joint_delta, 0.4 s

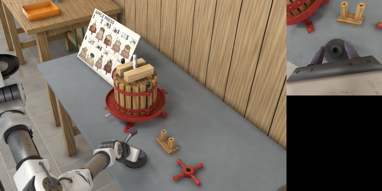R joints 97 83 -127 128 -140 22 26, 633 -90 47, 63 36 -69, 49 -87 0, 64. Torso joints 686. Base. Camera 161 -899 1048, 42 67 -61, 85 -53 0

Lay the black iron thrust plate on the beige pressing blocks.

R507467487477497499470460
